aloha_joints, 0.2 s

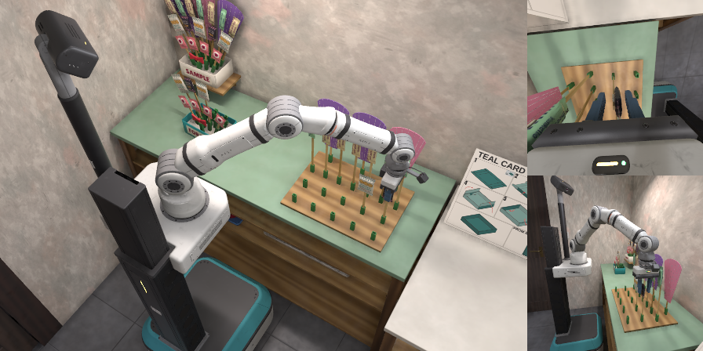R joints 57 53 67 0 60 34, 435 -570 202, 0 0 -100, -100 1 0, 35. Torso joints 594. Base. Camera -595 -819 1566, 50 37 -78, 54 -84 -5
[0.989, 0.924, 1.163, 0.004, 1.055, 0.589, 0.32, 0.594, 0.000, 0.000, 0.000]

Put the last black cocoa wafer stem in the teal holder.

[0.991, 0.920, 1.172, 0.009, 1.043, 0.585, 0.09, 0.594, 0.000, 0.000, 0.000]
